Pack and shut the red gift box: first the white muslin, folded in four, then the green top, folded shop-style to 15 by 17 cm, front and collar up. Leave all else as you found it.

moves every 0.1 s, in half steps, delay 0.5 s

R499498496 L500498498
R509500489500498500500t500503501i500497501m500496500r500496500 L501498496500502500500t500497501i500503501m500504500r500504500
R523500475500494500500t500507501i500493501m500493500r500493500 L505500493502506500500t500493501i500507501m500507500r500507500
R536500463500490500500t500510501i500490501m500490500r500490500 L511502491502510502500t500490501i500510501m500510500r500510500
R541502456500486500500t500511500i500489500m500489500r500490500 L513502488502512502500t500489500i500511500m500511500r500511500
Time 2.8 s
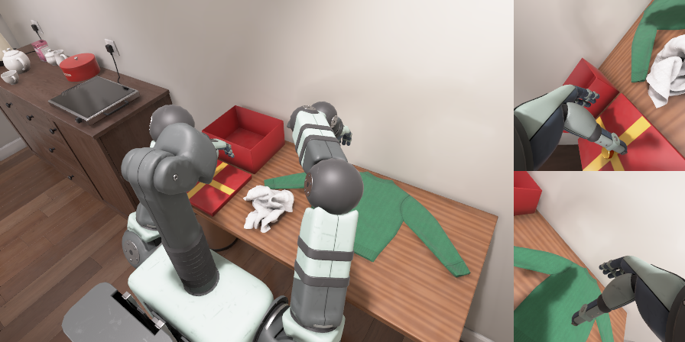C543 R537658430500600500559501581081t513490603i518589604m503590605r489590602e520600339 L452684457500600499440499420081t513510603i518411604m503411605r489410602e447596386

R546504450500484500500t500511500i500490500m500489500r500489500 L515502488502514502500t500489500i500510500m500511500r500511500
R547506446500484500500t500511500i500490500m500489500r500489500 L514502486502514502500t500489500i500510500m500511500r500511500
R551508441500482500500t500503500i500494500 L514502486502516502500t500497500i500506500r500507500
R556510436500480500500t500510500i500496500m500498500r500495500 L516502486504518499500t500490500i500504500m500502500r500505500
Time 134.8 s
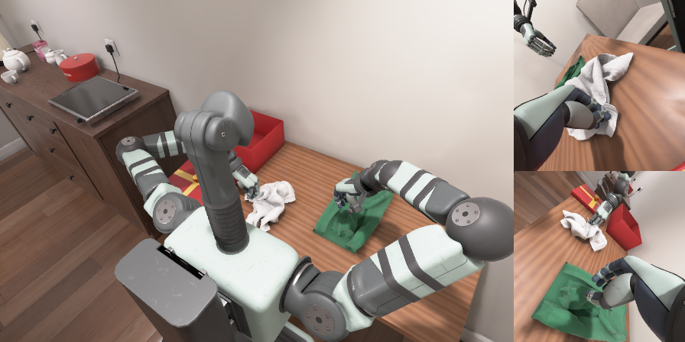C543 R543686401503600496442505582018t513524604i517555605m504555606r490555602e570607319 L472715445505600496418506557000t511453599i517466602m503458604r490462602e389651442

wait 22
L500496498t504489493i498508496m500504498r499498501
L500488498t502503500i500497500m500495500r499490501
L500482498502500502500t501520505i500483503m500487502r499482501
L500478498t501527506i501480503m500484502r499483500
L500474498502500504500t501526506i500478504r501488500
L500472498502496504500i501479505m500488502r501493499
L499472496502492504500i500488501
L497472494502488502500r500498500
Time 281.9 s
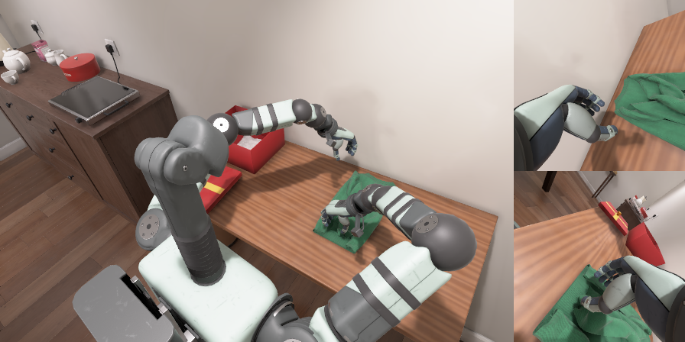C543 R536707400499600501423499563039t513513604i518565605m503565605r490566602e562622324 L554686455505599491410501457040t513487604i518434605m503434605r489435602e463629426

hold
hold
hold
R498500500 L496498501
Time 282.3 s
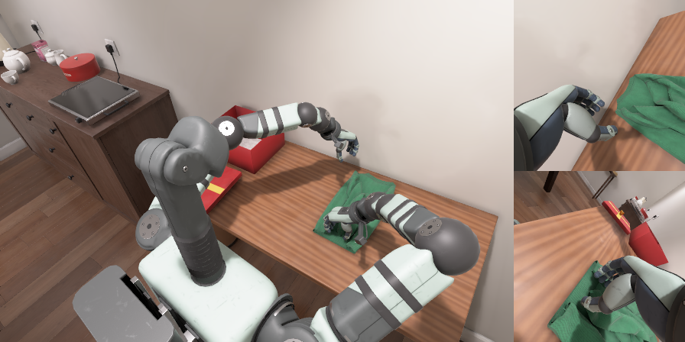C543 R538711398499600501422498563039t513513604i518565605m503565605r490566602e563624324 L556688456506599490416500446040t513487604i518434605m503434605r489435602e466630424

R496500502
hold
hold
hold
hold
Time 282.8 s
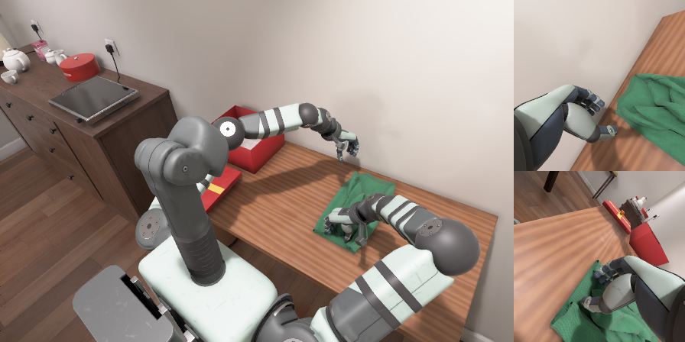C543 R538711397499600501422498563039t513513604i518565605m503565605r490566602e563624323 L556688456506599490416500446040t513487604i518434605m503434605r489435602e467630424

R500502498
R500506498
R498508498
R498508498
R498508496
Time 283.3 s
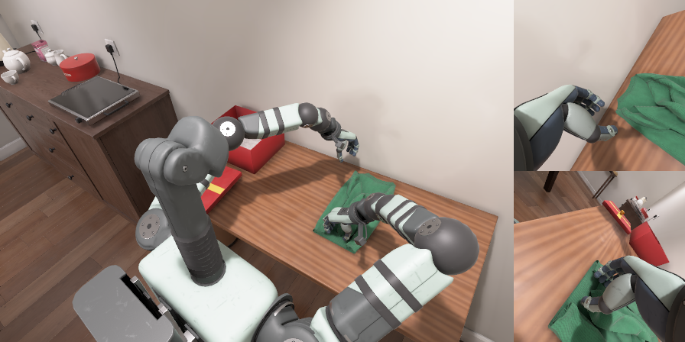C543 R537712398499600501422498563039t513513604i518565605m503565605r490566602e563624324 L556688457506599490416500446040t513487604i518434605m503434605r489435602e466630424

R498508498
R498504498
hold
hold
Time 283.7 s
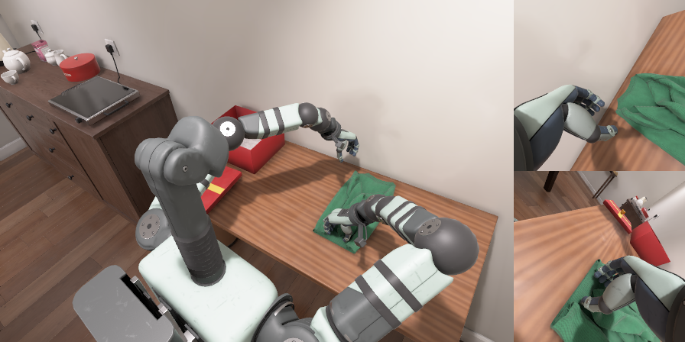C543 R537713398498600501422498563039t513513604i518565605m503565605r490566602e563625324 L556688457506599490416500446040t513487604i518434605m503434605r489435602e466630424

hold
R498500498
hold
R500502500
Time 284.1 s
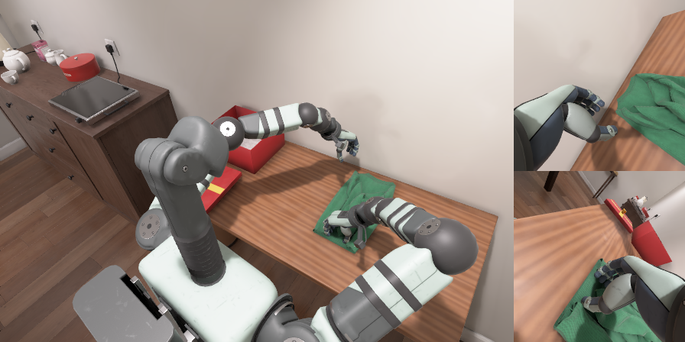C543 R537715397499600501422498563039t513513604i518565605m503565605r490566602e564626325 L556688457506599490416500446040t513487604i518434605m503434605r489435602e466630424

R500502500
R496502497
R493502493
R491502489
R490502485
R488502483
R488502481
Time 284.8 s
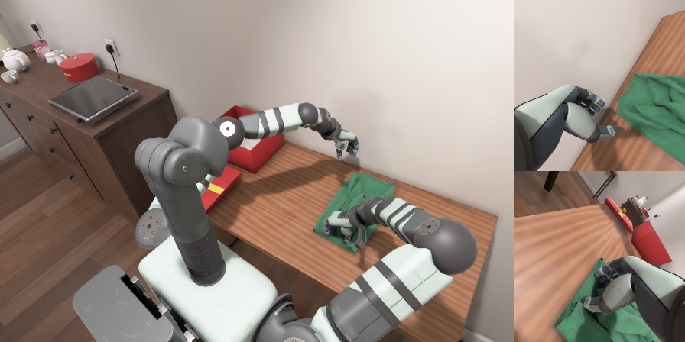C543 R537715397498600501422498563039t513513604i518565605m503565605r490566602e564626325 L556688457506599490416500446040t513487604i518434605m503434605r489435602e466630424

R486502482i500501500
R488502481
R490502483
R490502487t502499501
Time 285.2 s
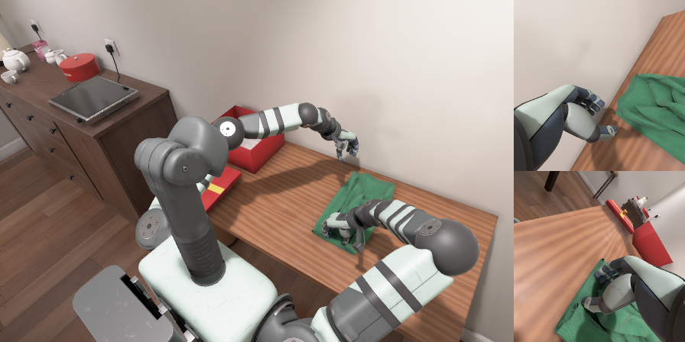C543 R536715396499600501422498563039t512514604i518565605m503565605r490566602e564625324 L556688457506599490416500446040t513487604i518434605m503434605r489435602e466630424

hold
R498502496
hold
hold
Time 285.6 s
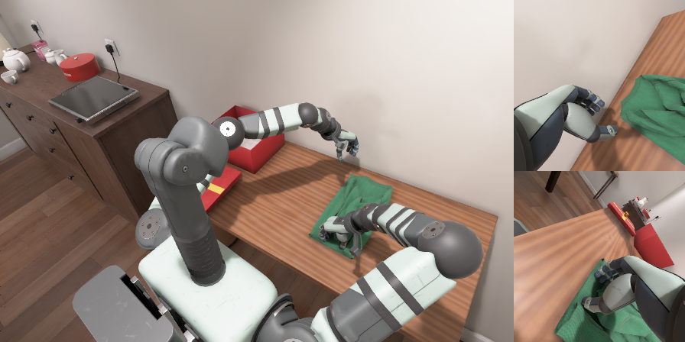C543 R533715392499600501422498563040t512514604i518566605m503565605r490566602e564624322 L556688457506599490416500446040t513487604i518434605m503434605r489435602e466630424

R500492498500502500500t502502500i500499500m500499501r500499500 L498502500500498500500t500498500i500502500m500501500r500501500
R500482498498506498500t501504500i500496500m500496501r500496500 L500502500r500504500
R500474500500508498500t501513498i500494499m500497500r500495500 L500504498t500491499i500504499m500502499
R500470502500508500500t501524493i500487497m500493498r500494500 L500504498t500499500i500502500m500501500r500501500
R504468503500510500500t499500500i500499500m500499500r500499500 L500504500500498498500t500499500r500501500
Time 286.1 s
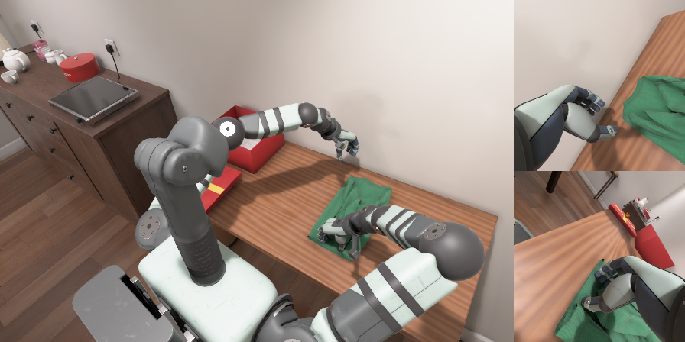C543 R532715391499600501422498563040t512513605i518566605m503565605r490566602e564624321 L556688457506599490416500446040t513487604i518435605m503434605r489435602e466630424

R507468505500512498500r500501500 L500506500t501492499i500506500m500503500
R509472507498514500500m500502501 L500508500500498500500t500501500i500501500m500501500
R511476509498518500500 L502508500t500499500i500502500
R520480514498524500500 L504508499500496500500t499504501i500498500m500501500
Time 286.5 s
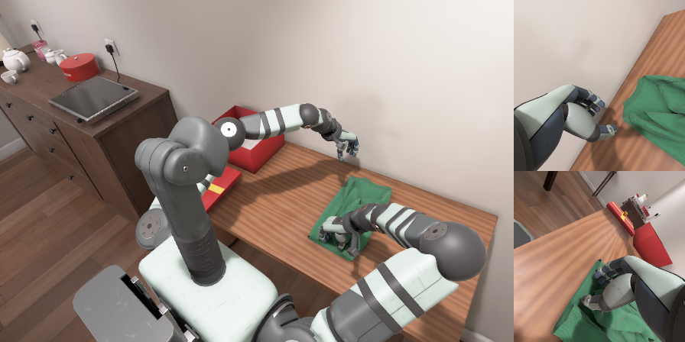C543 R533712391500600501424499566033t513517605i517563605m503563606r490563602e563621320 L556689457506599490417500445035t513484604i518437605m503435605r489437602e467631424

R527484519498530502500 L504510499500496500500
R536484526499532504500 L504510501500496502500
R544486531498534502500 L504510501t500501500
R551486538498534502500 L504510501498498500500
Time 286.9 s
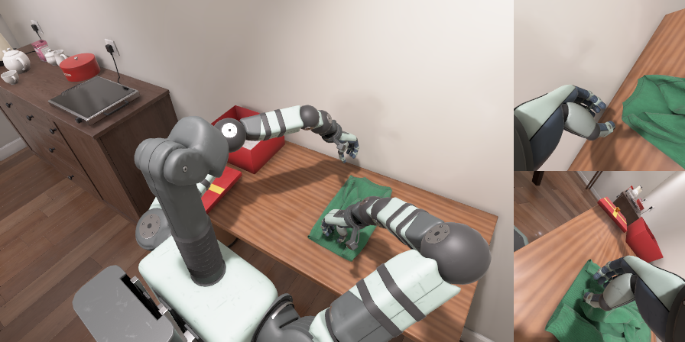C543 R534706392500600500431500572029t512520605i518561605m503561605r490561602e562618317 L557690457507599490417500444027t513478604i518441605m503438605r489438602e468632424

R558486543498534502500 L504510501498496500500
R562488546496536502500 L504512501
R567488550497536504500 L504512501500496500500
R567488554499536504500 L504514501
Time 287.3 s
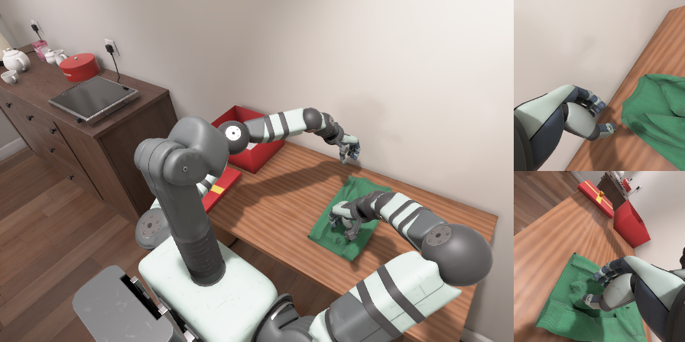C543 R540702396498600499447500585031t512518605i518561605m503562605r490562602e562617316 L558693457506599490419499442031t512482605i518439605m503438605r489438602e470634423

R563492552498536502500 L506514501500496502500
R559492553498536502500 L504514499498496502500
R555494549498536502500 L504514499
R548498546498532502500 L504514499500498500500
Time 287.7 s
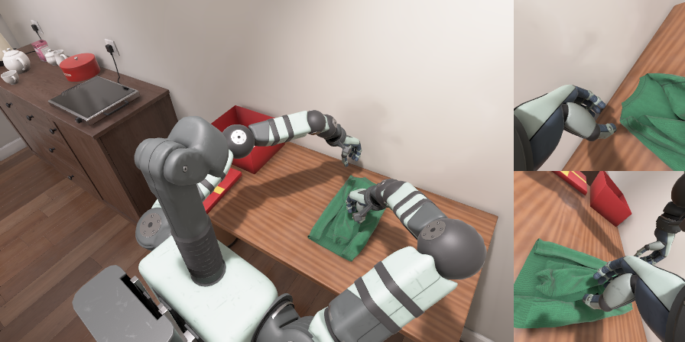C543 R553699406495600497472501596031t512518605i518561605m503562605r490562602e561618320 L560695458506599489420498440032t512483605i518439605m503438605r489438602e473636422

R540500541500528500500 L504514499500496500500
R535506538500524500500 L504516498498496502500
R531514536500520500500 L502516498
R528520533500516500500 L504516498498498500500
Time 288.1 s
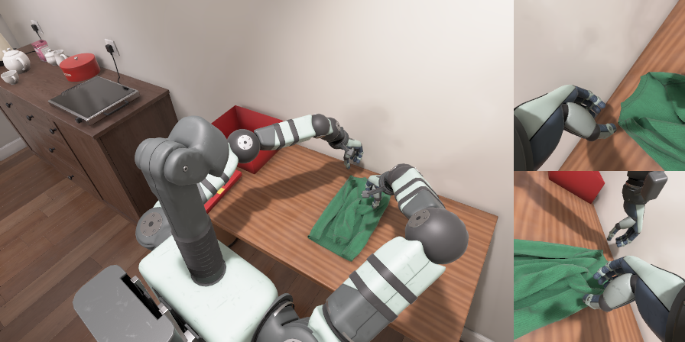C543 R568698418491600497499503600031t512518605i518561605m503562605r490562602e560622329 L562699458505599489422497438032t512483605i518439605m503438605r489438602e476639420

R526524531500514500500 L502518500498496500500
R524526529500514500500 L502516498e522536479
R521526525500514500500 L501514496500498502500e523534477
R517524522500514500500 L499516496500498502500
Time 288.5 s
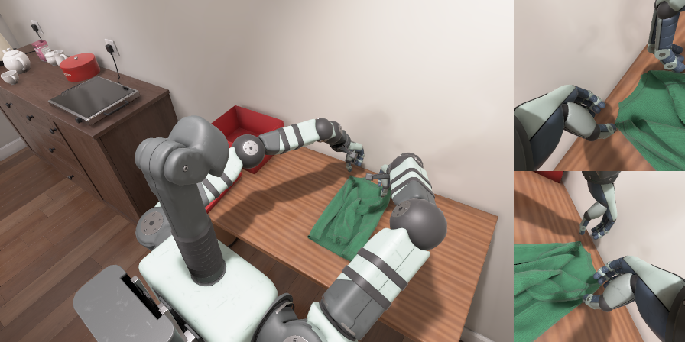C543 R577698428488599498521504598031t512518605i518561605m503562605r490562602e557628339 L563702459505599488423496436032t512483605i518439605m503438605r489438602e479643418

R515522520500512500500 L499512496500498500500
R512520517500510500500 L498510496
R510518513500508500500 L498510496500498500500
R505510507
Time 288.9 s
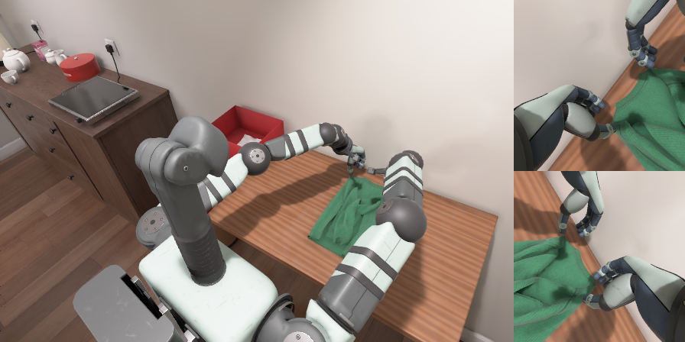C543 R584704435487599499532505595031t512518605i518561605m503562605r490562602e554637348 L565706459504599487424495435032t512483605i518439605m503438605r489438602e483648415

L495500495
L494498497500500500500
hold
hold
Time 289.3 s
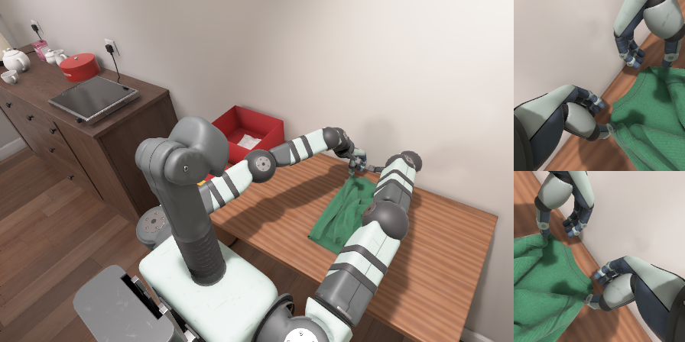C543 R588709440487599500541506591031t512518605i518561605m503562605r490562602e550647355 L566709459504599486425494434032t512483605i518439605m503438605r489438602e485652412

hold
hold
R495498493
R495498491
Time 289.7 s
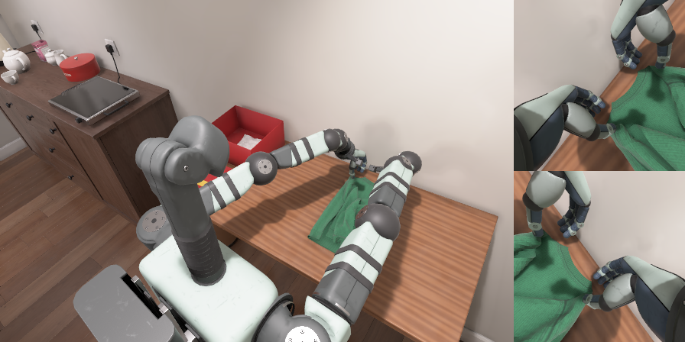C543 R589711442487599500542506590031t512518605i518561605m503562605r490562602e548651357 L566710459503599486426494433032t512483605i518439605m503438605r489438602e486653411

hold
hold
hold
R502502500500502500500 L494504497
R504504501 L494508497
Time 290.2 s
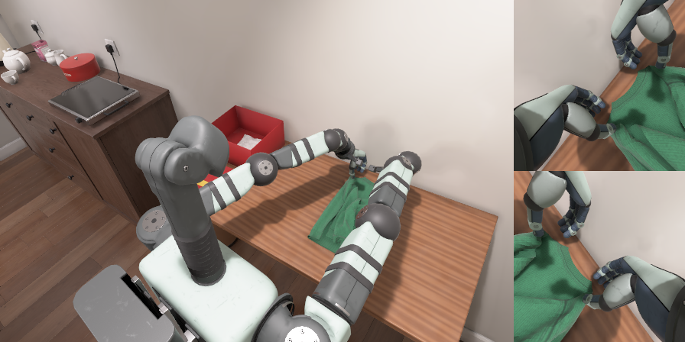C543 R588711442487599500542506591031t512518605i518561605m503562605r490562602e549651357 L566710459503599486426493433032t512483605i518439605m503438605r489438602e486653411

R502508502 L494512497
R502510500502502498500 L494514499
R500510498e489532509 L496514497e504516498
R498508496500500500500e491530509 L495508495e500510500
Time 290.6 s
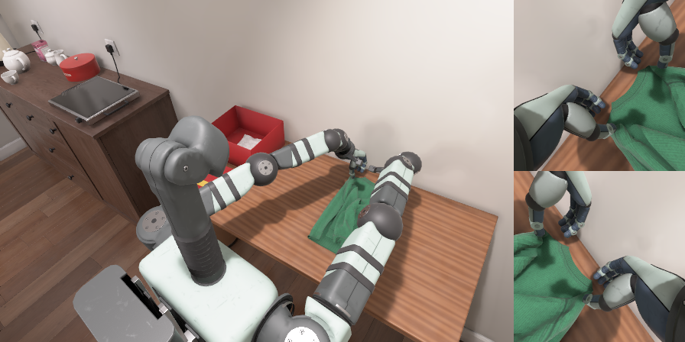C543 R588711441487599500542506591031t512518605i518561605m503562605r490562602e549650356 L566710459503599486426493433032t512483605i518439605m503438605r489438602e486653411

Re495520505 L494504497e500510498
L494500499500500502500e503508496
Le501504496
hold
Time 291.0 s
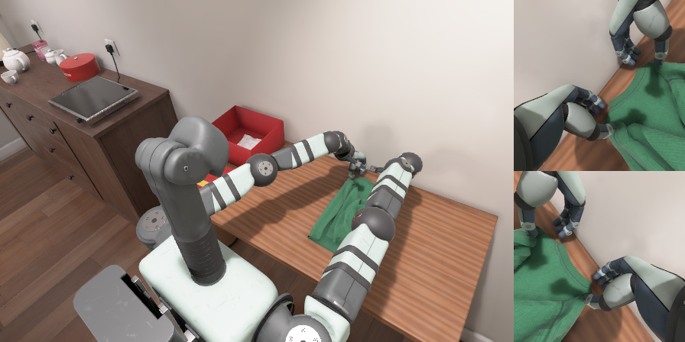C543 R590713443487599501544505590031t512518605i518561605m503562605r490562602e547656359 L566713459503599486426493433032t512483605i518439605m503438605r489438602e486655412

L496498497500500498500
hold
L494498497
hold
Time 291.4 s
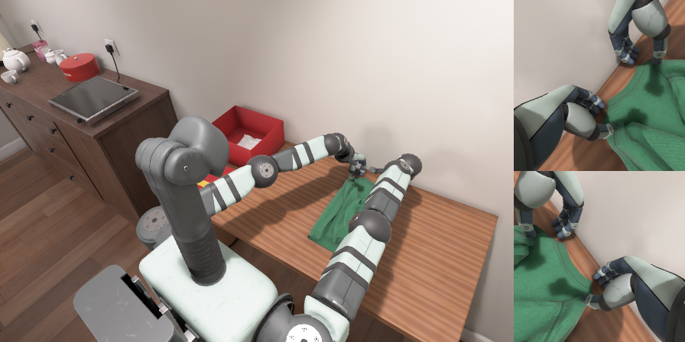C543 R590714443487599500543505590031t512518605i518561605m503562605r490562602e546659360 L566715459503599486426493433032t512483605i518439605m503438605r489438602e486655411

R495498493
hold
hold
hold
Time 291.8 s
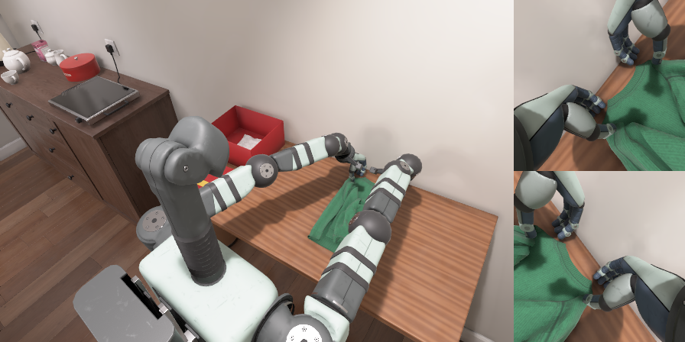C543 R590714443487599500543505590031t512518605i518561605m503562605r490562602e546659360 L566715459503599486426493434032t512483605i518439605m503438605r489438602e486655412

R495498495
L491498495
hold
L491498495
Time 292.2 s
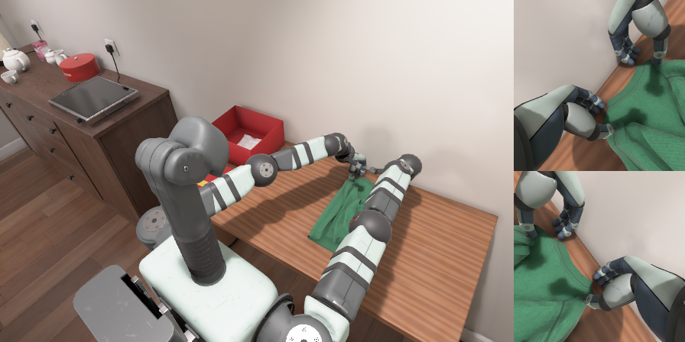C543 R590714443487599500543505590031t512518605i518561605m503562605r490562602e546659359 L566715459503599486426493434032t512483605i518439605m503438605r489438602e486655412

hold
hold
hold
L496500497
R495500493
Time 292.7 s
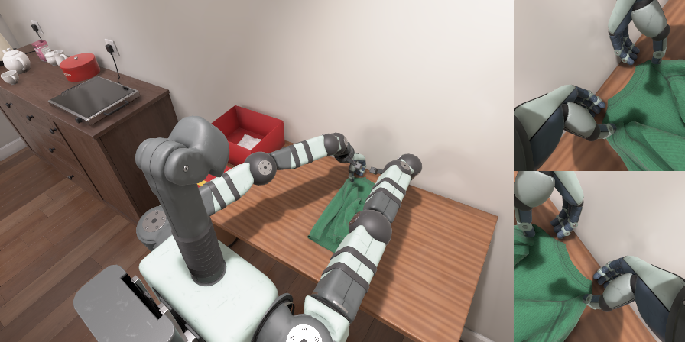C543 R591714443487599500544505590031t512518605i518561605m503562605r490562602e546659359 L566714459503599486426493433032t512483605i518439605m503438605r489438602e485653413

R495502493 L496502497
R495500495 L495504495
R495500495
R495502495 L494502497
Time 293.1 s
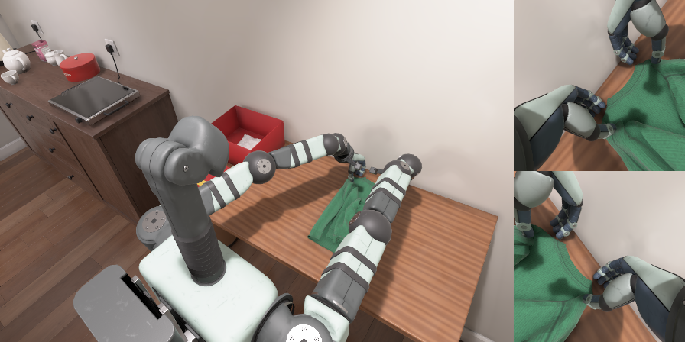C543 R590714443487599500543505590031t512518605i518561605m503562605r490562602e546659359 L566715459503599486426493433032t512483605i518439605m503438605r489438602e485653413

R495502495 L494502497
R493502495 L496504497
R493502493 L496504497
R495502493
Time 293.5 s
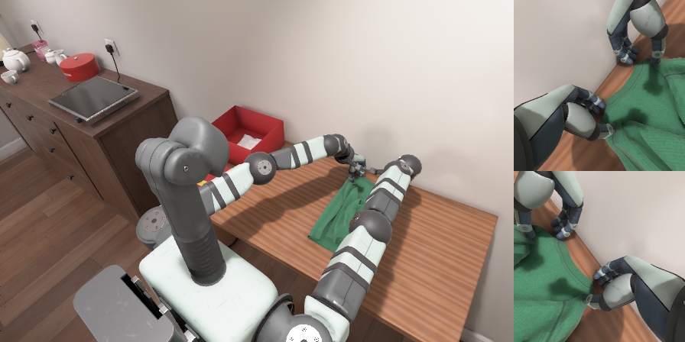C543 R590715443487599500543505590031t512518605i518561605m503562605r490562602e546659359 L566715458503599486426493434032t512483605i518439605m503438605r489438602e485654413

L493504495m500499501
Rt501499499
hold
hold
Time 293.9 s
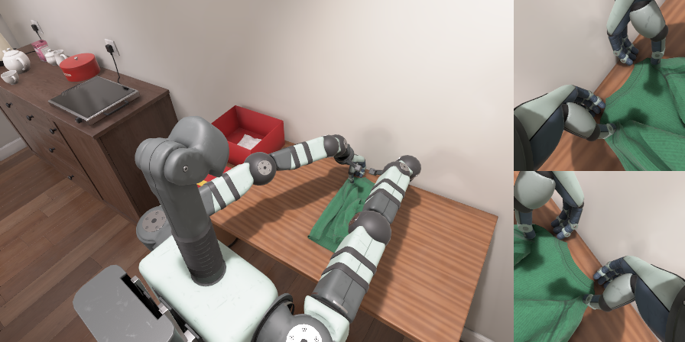C543 R590715443487599500543505590032t512517605i518561605m503562605r490562602e546660360 L566716458503599486426493433031t512483605i518439605m503439605r489438602e485654413

hold
R495502495502500500500 Lt501500500
L496504497502500500500
R495502495504500499500t500500501 L495506495502500498500m501499501
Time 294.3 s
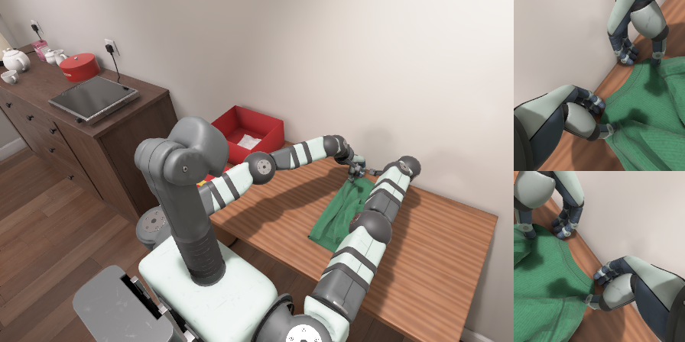C543 R590716443487599501544505590032t513517604i518561605m503561605r490562602e546659359 L566716458503599487426493433032t512483605i518439605m503439605r489438602e485654413

R495504495504500498500 L493506495501500496500
R495504495504500498500
R497502494502500500500 L496504497m500499501
hold
hold
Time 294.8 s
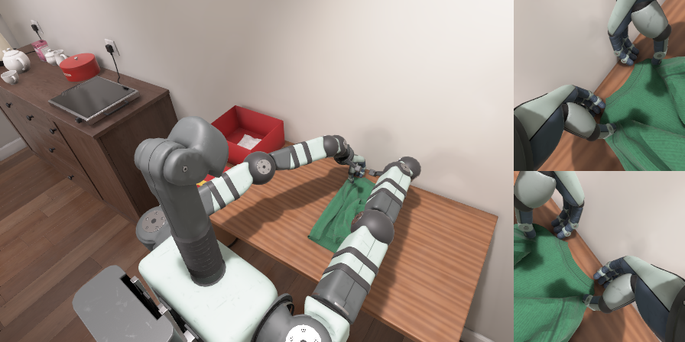C543 R590716443487599502543504590032t513517604i518561605m503561605r490562602e547658359 L566716458503599487426494433032t513483605i518439605m503439605r489438602e485653414

hold
Rt499498500 Lm499499501
hold
Rt499497500 Lt499500500
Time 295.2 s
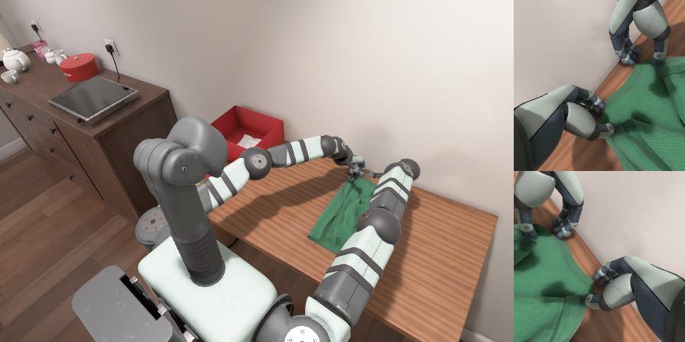C543 R590716442488599504544501590031t513518604i518561605m503562605r490562602e550654356 L565716458505599488426496433031t513482604i518439605m504438605r489438602e483651416

hold
Rt499502500i500497500m500496500r500497500 Lt500497500i500503500m500504500r500503500
Rt499504500i500495500m500495500r500495500 Lt500495500i500505500m500506500r500505500
Rm500495500r500495500
Rt500504500i500495500m500495500r500495500 Lt500495500i500505500m500506500r500505500
R498504498t500504500i500495500m500495500r500495500 Lt500495500i500505500m500505500r500505500
Rt500504500i500495500m500494500r500495500 Lt500495500i500505500m500505500
Rt500505500i500495500m500494500r500495500 Lt500495500i500505500m500506500r500505500
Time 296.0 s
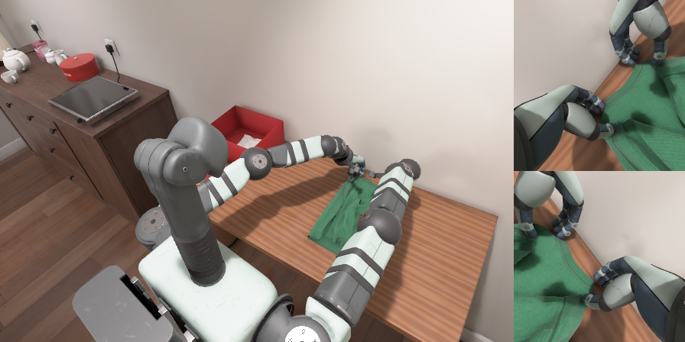C543 R590716442488599504543502590029t513518604i517560605m503560605r490560602e550654356 L566716458506599488426496433029t513482604i518440605m503440606r489440602e483651416

Rt500505500i500495500m500494500r500495500 Lt500494500i500505500m500506500r500505500
R498502498t500505500i500495500m500494500r500495500 Lt500494500i500505500m500506500
Rt499506500i500495500m500494500r500495500 Lt500493500i500506500m500506500r500505500
R498504498t499506500i500494500m500494500r500495500 Lt499492499i500506500m500506500r500505500
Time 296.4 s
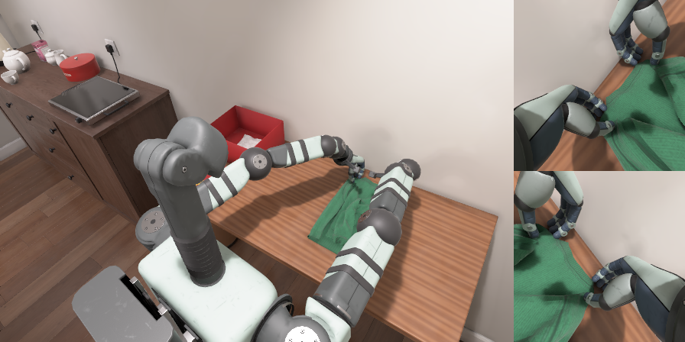C543 R590716442488599504544502590021t513521605i517554605m503554606r490554602e550654356 L565716458505599488426496433019t513478605i518446605m503447605r489446602e483651416

Rt499507500i500494500m500494500r500495500 Lt499491499i500506499m500506499r500505500
Rt500508499i500494499m500493499r500495500 L498504498t499491499i500507498m500506499r500505500
R498504498t500509499i500494498r500495500 Lt500497499r500505500
Rt500506499i500499500m500497499r500495500 Lr500505500
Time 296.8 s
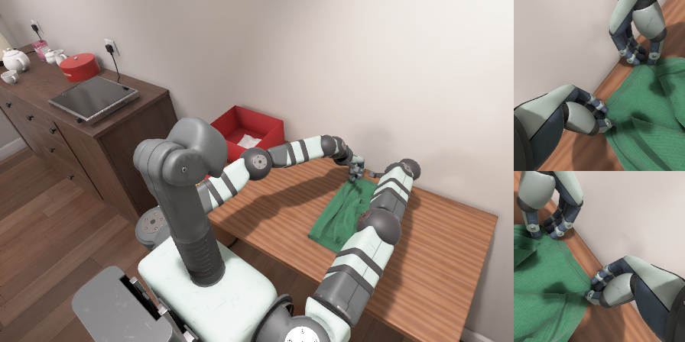C543 R590715442488599504543502590010t513524605i517548606m503546606r490548602e550654357 L565716458505599488426496433009t513475605i518452606m503454606r489451602e483651416

Rt501515495i499494498m501495497 Lr500504500
Rt502526488i498488494m501492495
Rt504532483i498482491m501489494
R498500496
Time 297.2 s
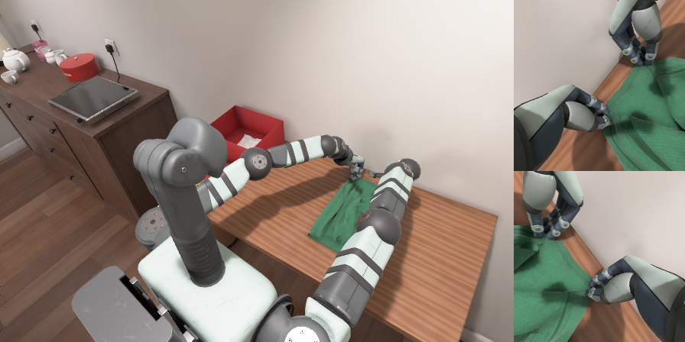C543 R590715442488599504543502590000t513529605i518542605m503541607r490542602e550654357 L565716458505599488426496433000t513471606i518458605m503459606r489457602e483651416

R498500496 Lt500490498i499501500m501503499
Rt505523487 Lt502479492i498507497m501506497
Lt504469485i498513493m501509494
R496502499t505523487 Lt504466483i498516492m501511494
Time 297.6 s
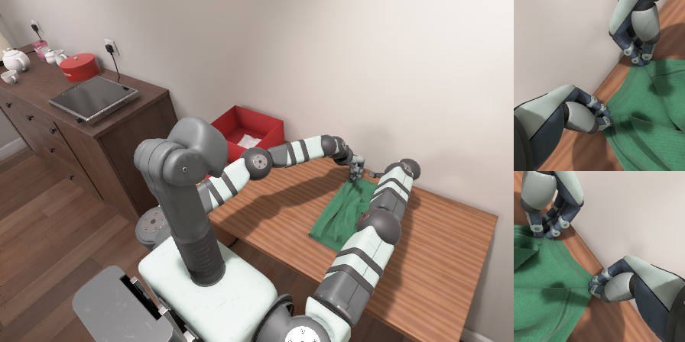C543 R590716442488599504543502590000t512536603i519540605m504536604r490538602e550654357 L566716458505599488426496433000t513472605i518459605m503461606r489461602e483651416

hold
L496502499
R498502496
R498504496 L496504499t504466483
Li497517491
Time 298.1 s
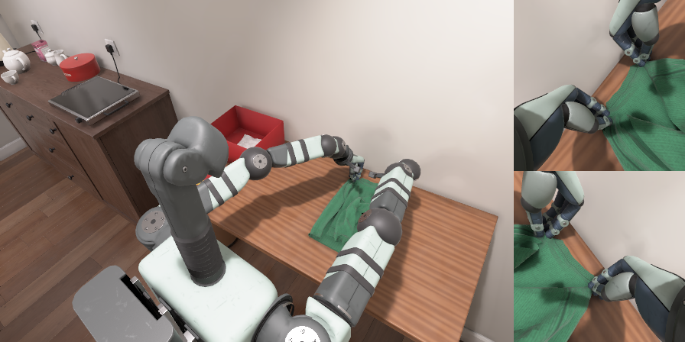C543 R590716442488599504543502590000t512540602i518539604m504536604r490538602e550654356 L566716458505599488426496433000t512471605i517459605m504461606r489462602e483651416

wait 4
L498506498
hold
L496504497
Ri497483491
hold
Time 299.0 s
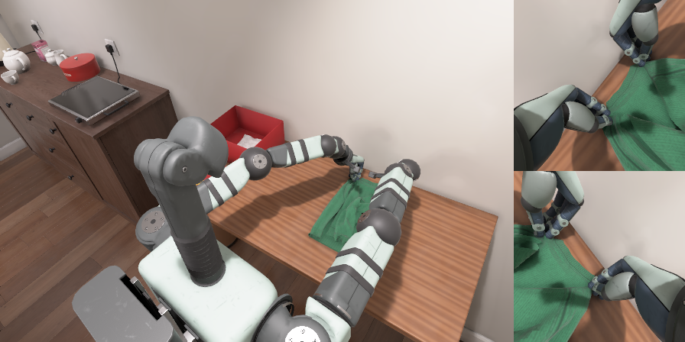C543 R590716442488599504543501590000t512541602i518539604m504536605r490538602e550655357 L565716458505599488426496433000t513470605i518459605m504461606r489462602e483651416

hold
hold
hold
hold
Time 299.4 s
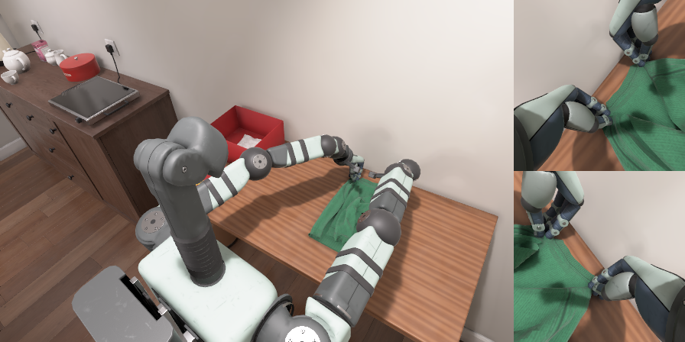C543 R590716442488599504543501590000t512541602i518539604m504536605r490538602e550655357 L565716458505599488426496433000t513470605i518459605m504461606r489462602e483651416

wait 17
R495496495 L496498497
R493490493 L495492495
R493482491 L493484493
R493476489 L491478493502500500500
R493474489500500500500 L491474493
R493476491 L493476493
R493480491 L495480493
R495484493 L493486495
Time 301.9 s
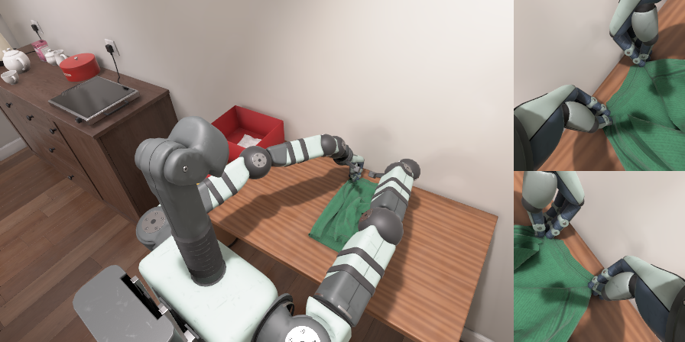C543 R590716442488599504544502590000t512542602i518539604m504536605r490538602e550653356 L565715458505599488426496433000t513470605i518459605m504461606r489462602e482650416

Rt501497501i499500500m500504500r500504500
R496496497 L496496499
Rt501498501
Rt501505497i499493497m499501499
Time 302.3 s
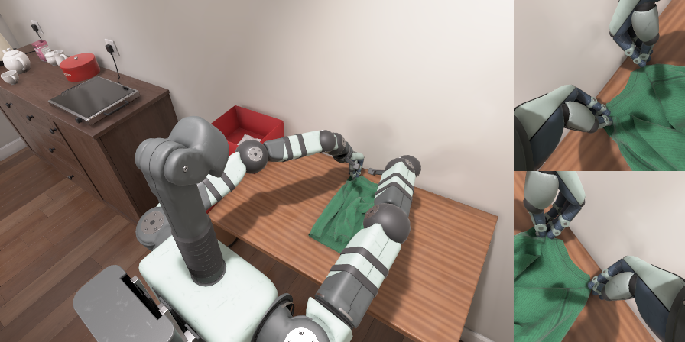C543 R589711441488599504543502590000t512542602i518539604m504536605r490538602e552647353 L565711457505599489426496433000t513470605i518459605m504461606r489462602e480646417

Rt500500499i500496499m499502501 L496500497
Rt500497500i500498499m499503501
Rt499494501i501501500m499505502r500502500
R496498501t499485502i501509502m498513503r500507500
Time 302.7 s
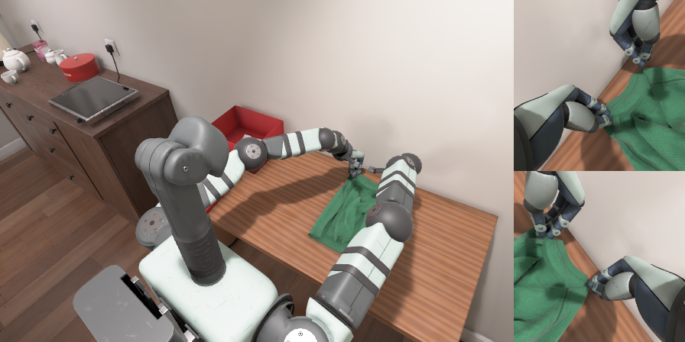C543 R588709440488599504543502590000t512540602i518542606m504538604r490541602e552645352 L564709456505599489426496433000t513470605i518459605m504461606r489462602e480644417

R494500503498498500500t499476502i502518502m499521503r500516500
R492500503t499475501i500518501m499521501r500518500
R492498503500498500500t500484500i500515499m501511499r500513500
R494498503500498500500i498509499m501508499r500509500
